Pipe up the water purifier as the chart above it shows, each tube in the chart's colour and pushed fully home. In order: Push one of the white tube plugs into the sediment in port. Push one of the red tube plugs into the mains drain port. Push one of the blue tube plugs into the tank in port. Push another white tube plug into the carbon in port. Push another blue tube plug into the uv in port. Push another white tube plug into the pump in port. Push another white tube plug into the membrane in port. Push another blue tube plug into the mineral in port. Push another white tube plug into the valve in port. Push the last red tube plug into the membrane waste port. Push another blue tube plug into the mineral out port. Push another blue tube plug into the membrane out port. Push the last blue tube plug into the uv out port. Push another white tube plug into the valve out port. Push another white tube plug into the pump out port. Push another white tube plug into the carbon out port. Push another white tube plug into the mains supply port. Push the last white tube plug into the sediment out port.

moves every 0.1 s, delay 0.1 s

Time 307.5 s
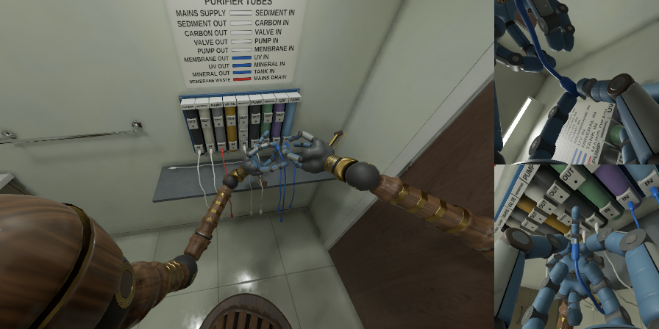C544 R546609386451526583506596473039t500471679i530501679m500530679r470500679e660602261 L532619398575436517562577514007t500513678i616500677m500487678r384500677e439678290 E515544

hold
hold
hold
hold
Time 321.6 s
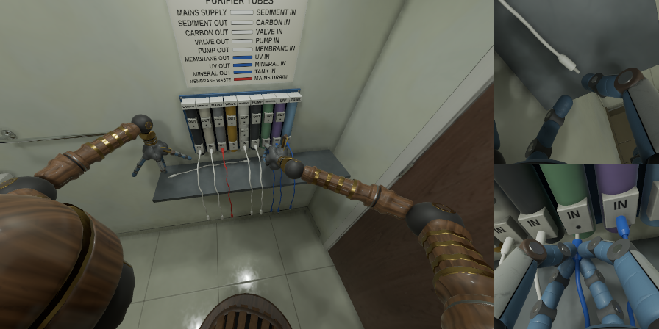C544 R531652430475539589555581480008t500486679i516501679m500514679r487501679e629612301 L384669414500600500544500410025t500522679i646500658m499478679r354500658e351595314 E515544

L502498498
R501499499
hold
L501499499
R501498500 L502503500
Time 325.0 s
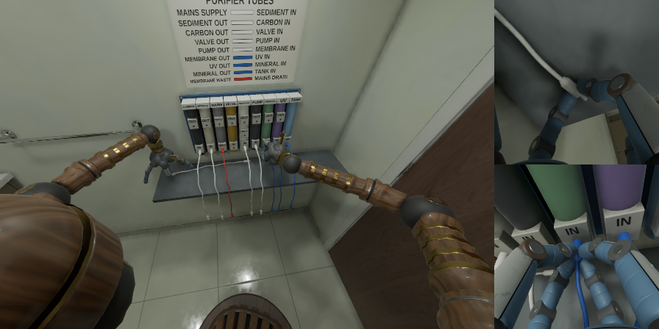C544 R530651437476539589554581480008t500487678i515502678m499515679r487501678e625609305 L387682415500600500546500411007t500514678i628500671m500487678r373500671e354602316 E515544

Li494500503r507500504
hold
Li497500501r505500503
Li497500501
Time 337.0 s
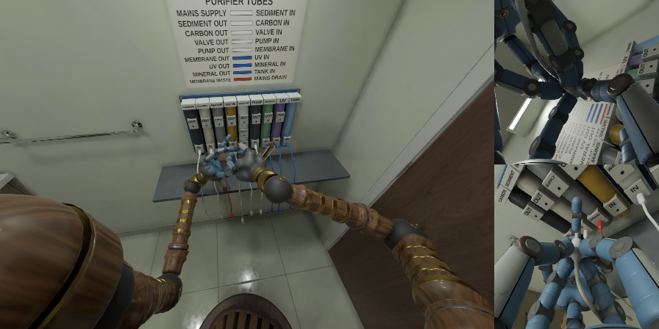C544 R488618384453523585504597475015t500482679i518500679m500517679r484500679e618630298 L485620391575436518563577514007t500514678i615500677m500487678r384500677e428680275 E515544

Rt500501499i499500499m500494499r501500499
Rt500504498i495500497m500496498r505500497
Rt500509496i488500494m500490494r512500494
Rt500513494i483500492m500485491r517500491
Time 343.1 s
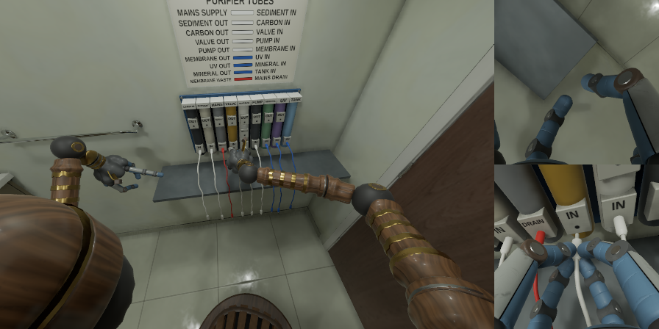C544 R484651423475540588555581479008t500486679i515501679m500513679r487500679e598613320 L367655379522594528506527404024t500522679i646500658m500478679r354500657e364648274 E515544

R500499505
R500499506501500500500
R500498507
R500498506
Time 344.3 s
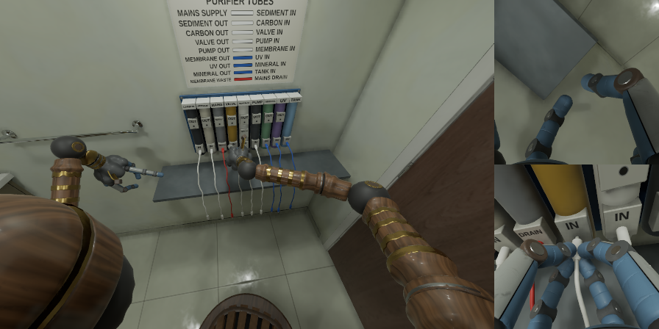C544 R483651429475540588555581479008t500486679i514501679m500513679r487500679e595612322 L367655379522594528506527404024t500522679i646500658m500478679r354500657e364648275 E515544

R499498515
R500499518
R501499519
R501500516
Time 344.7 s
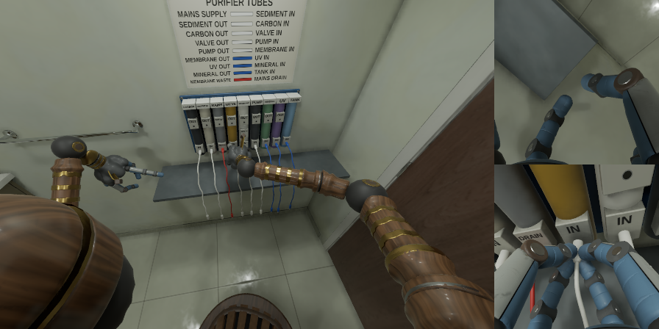C544 R482651432475540588555581479008t500488678i513503678m498515679r486501679e593611324 L367655380521594528506527404024t500522679i646500658m500478679r354500657e364648276 E515544

R501500509
R502500503
R502500498
R502500497
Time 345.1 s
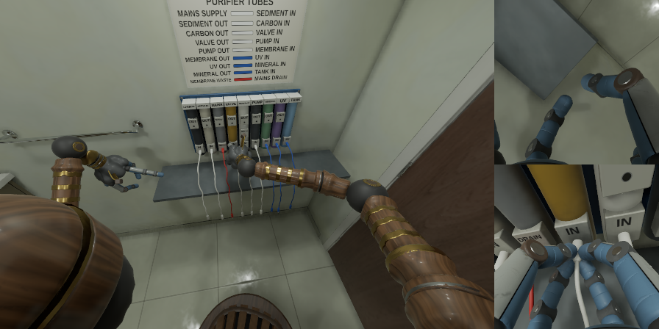C544 R483651431475540588555581479008t500487678i514503678m498515679r487501679e594611323 L367655380522594528506527404024t500522679i646500658m500478679r354500657e364648275 E515544

hold
hold
hold
Rt500519488i471497481
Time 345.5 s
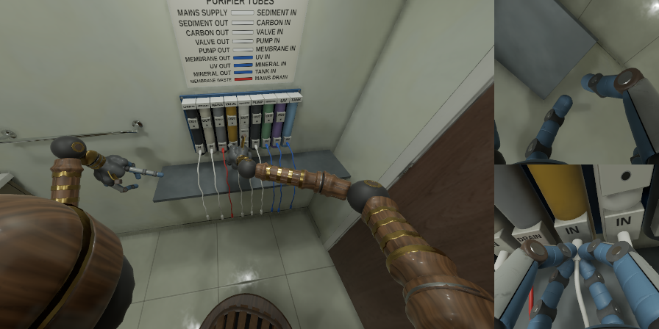C544 R483651430475539588555581479008t500487679i514503678m498514679r487500679e594611322 L367655379522594528506527404024t500522679i646500658m500478679r354500657e364648274 E515544

R501499499t500511492i481497487m502480486r520500486
Rt500496497i500498496m502500495r500500495
Rt500485500i514498500m502514500r486500499
Rt500484501i516499501m501517501r483500501
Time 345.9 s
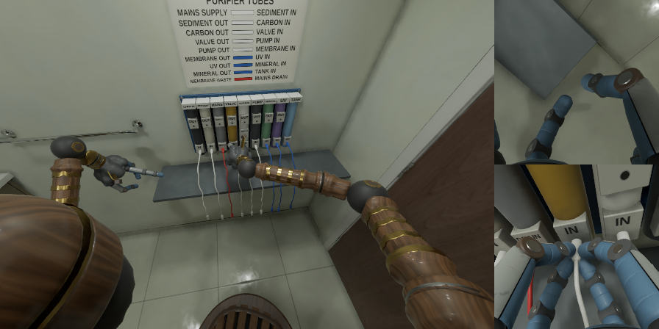C544 R483651430475540589555581479012t500483677i516501677m499515677r485500677e594611322 L367655379522594528506527404024t500522679i646500658m500478679r354500657e364648274 E515544

Ri515499502m500515503r485500502
Rt500496501i506500501m500506501r493500501
Rr499500500
Rt500501500
hold
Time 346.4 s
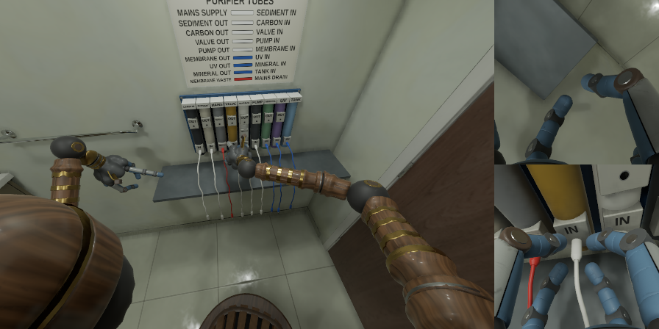C544 R483651430475540589555581479041t500469679i530500679m500530679r470500679e594611322 L367655379522594528506527404024t500522679i646500658m500478679r354500657e364648274 E515544

hold
R501499499
hold
R501497498
R502495496
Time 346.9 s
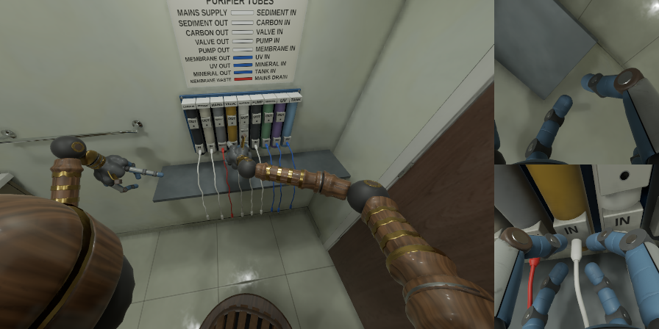C544 R483651430475540588555581479041t500470679i530500679m500530679r470500678e594611322 L367655379522594528506527404024t500522679i646500658m500478679r354500657e364648274 E515544

R504491494
R506486490
R509477484
R513469478
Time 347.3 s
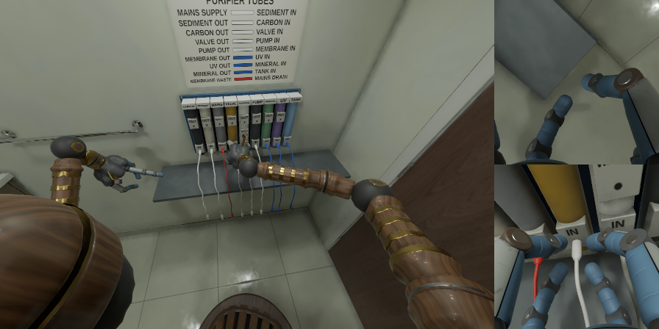C544 R485646427475539589555581479041t500470679i530500679m500530679r470500678e597610322 L367655379522594528506527404024t500522679i646500658m500478679r354500657e364648274 E515544

R520462472500500501500e528487493
R528458468500500502500e534487489
R536462465500500503500e539488484
R542467465500501504500e544491478
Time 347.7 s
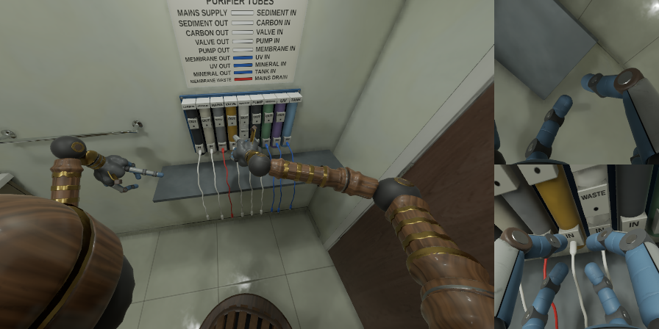C544 R495630414474539589554582480041t500470679i530500679m500530679r470500678e609604318 L367655379522594528506527404024t500522679i646500658m500478679r354500657e365648274 E515544

R546469465500501504500e545493473
R547471464500501504500e547494468
R546472466500501504500e544493466
R542475469500501504500
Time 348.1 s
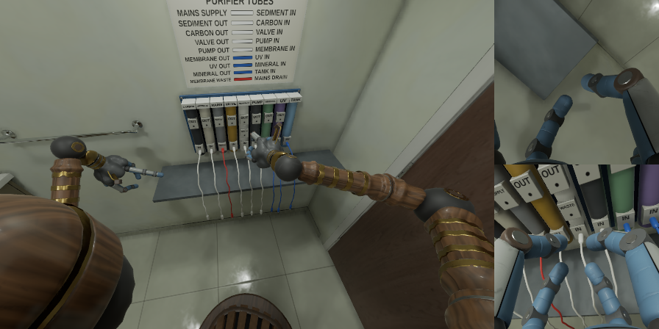C544 R514617398473537589548585479041t500470679i530500679m500530679r470500678e630601306 L367655379522594528506527404024t500522679i646500658m500478679r354500657e364648274 E515544

R531481476500500503500
R520488485499500502500
R510494493
hold
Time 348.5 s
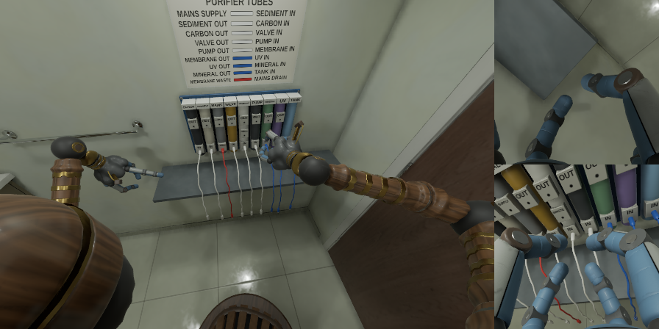C544 R526610390472536589545587479041t500470679i530500679m500530679r470500678e643598294 L367655379522594528506527404024t500522679i646500658m500478679r354500657e364648275 E515544

hold
hold
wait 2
R501498498
R502498498
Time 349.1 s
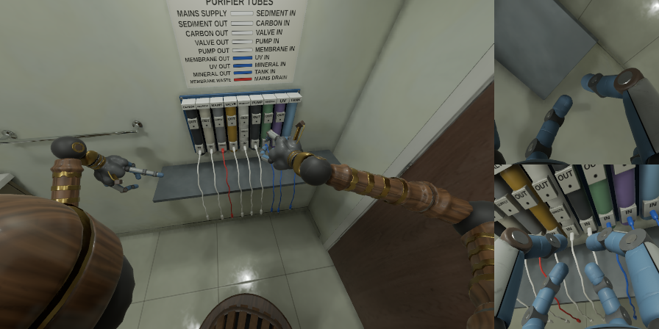C544 R526610390472536589545587478041t500470679i530500679m500530679r470500678e644597293 L367655379522594528506527404024t500522679i646500658m500478679r354500657e364648275 E515544

hold
hold
hold
R498503495499503503500t500498500i502500500m500502500r498500500
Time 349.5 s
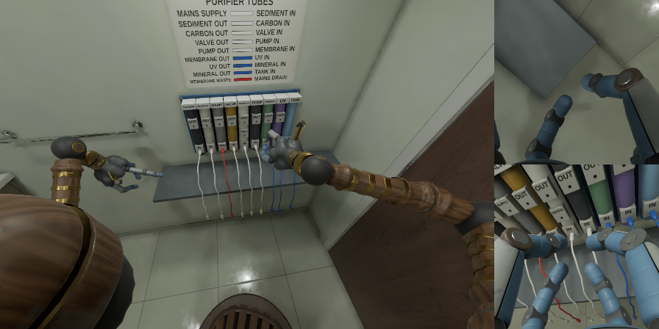C544 R527610390472536589545587478041t500470679i530500679m500530679r470500678e644597293 L367655379522594528506527404024t500522679i646500658m500478679r354500657e364648274 E515544

R495508490497506506500
R490515484495509509500i501500500
R487521479492513512500
R483528475490517516500
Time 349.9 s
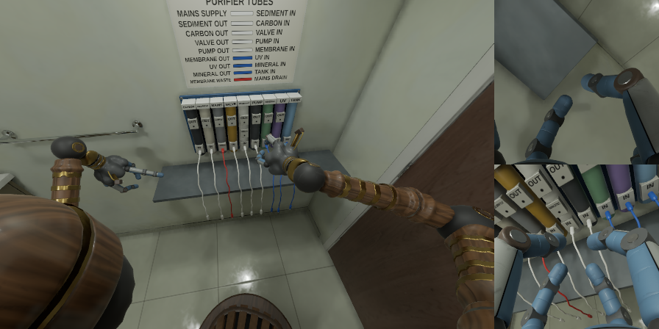C544 R523615385478539589532589469044t500468679i532500679m500532679r469500678e639605295 L367655379521594528506527404024t500522679i646500658m500478679r354500657e364648275 E515544

R481534474488520519500
R481539476487521520500e450558504
R481541479487521520500
R482544482487522521500
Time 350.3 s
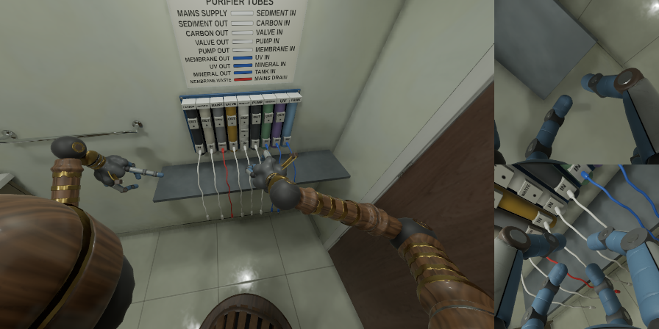C544 R515631375490551586493586449044t500468679i532500679m500532679r468500678e622627298 L367655379521594528506527404024t500522679i646500658m500478679r354500657e364648275 E515544

R483546485487522520500
R484546486487521520500
R484545486487521520500
R484545486487521520500
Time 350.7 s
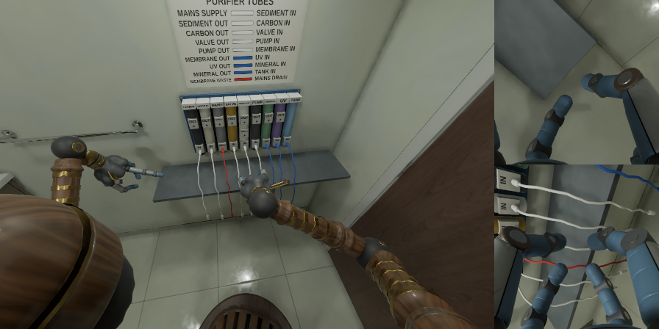C544 R507654368499567574445561443044t500468679i532500679m500532679r468500678e598654289 L367655379521594528506527404024t500522679i646500658m500478679r354500657e364648275 E515544

R485545487487521520500
R485546488488520520500
R485547490488520520500
R485548493488520520500
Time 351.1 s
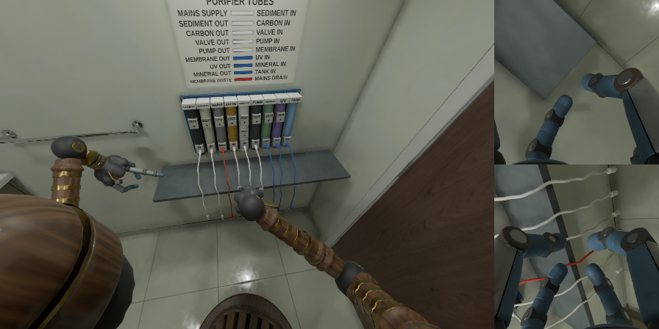C544 R501673363498579562417533455044t500468679i532500679m500532679r468500678e586665279 L367655379521594528506527404024t500522679i646500658m500478679r354500657e365648275 E515544

R485551497488519519500
R485554502489519519500
R486556507489519519500
R486557509489518518500
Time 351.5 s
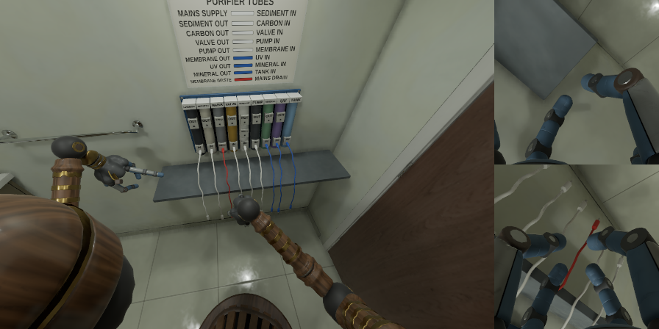C544 R494698363490587548402499481044t500468679i532500679m500532679r468500678e575674265 L367655380521594528506527404024t500522679i646500658m500478679r354500657e365648275 E515544

R487556510490517518500
R488550509491515516500
R490541507493513514500
R494528505496509510500
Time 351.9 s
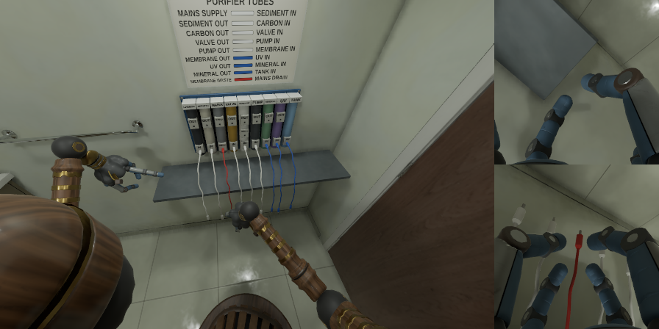C544 R487722366478590538404473509045t500468679i532500679m500532679r468500678e569676261 L367655380521594528506527404024t500522679i646500658m500478679r354500657e365648275 E515544

R497516503498505506500
R499506502499503503500
hold
R501499500
